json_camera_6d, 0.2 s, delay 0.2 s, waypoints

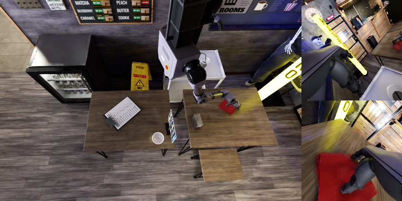R 824 50 1603, 0 45 89, 100 -3 2, 93, tips 15 -5 124, 26 103 125, 5 104 125, -15 99 122, -39 97 106. L 617 -690 1512, 32 56 77, -85 -18 49, 94, tips 15 8 124, 25 -101 125, 5 -102 126, -16 -101 122, -39 -98 105. Base. Camera 2200, 2 -45 -90
{"right": {"position": [0.824, 0.050, 1.603], "rotation": [-0.034, -0.894, 0.446, 0.999, -0.031, 0.015], "gripper": 0.093, "thumb": [0.015, -0.005, 0.124], "index": [0.026, 0.103, 0.125], "middle": [0.005, 0.104, 0.125], "ring": [-0.015, 0.099, 0.122], "little": [-0.039, 0.097, 0.106]}, "left": {"position": [0.617, -0.690, 1.512], "rotation": [-0.410, 0.811, -0.417, -0.854, -0.180, 0.489], "gripper": 0.094, "thumb": [0.015, 0.008, 0.124], "index": [0.025, -0.101, 0.125], "middle": [0.005, -0.102, 0.126], "ring": [-0.016, -0.101, 0.122], "little": [-0.039, -0.098, 0.105]}, "base": [0.000, 0.000, 0.000]}

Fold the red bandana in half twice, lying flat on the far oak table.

{"right": {"position": [0.825, 0.041, 1.585], "rotation": [-0.035, -0.894, 0.447, 0.999, -0.023, 0.032], "gripper": 0.051, "thumb": [0.016, 0.026, 0.125], "index": [0.024, 0.088, 0.129], "middle": [0.005, 0.095, 0.126], "ring": [-0.015, 0.098, 0.122], "little": [-0.039, 0.096, 0.106]}, "left": {"position": [0.617, -0.690, 1.512], "rotation": [-0.397, 0.819, -0.415, -0.857, -0.169, 0.487], "gripper": 0.094, "thumb": [0.015, 0.007, 0.124], "index": [0.026, -0.101, 0.125], "middle": [0.005, -0.102, 0.125], "ring": [-0.015, -0.101, 0.122], "little": [-0.039, -0.099, 0.105]}, "base": [0.000, 0.000, 0.001]}
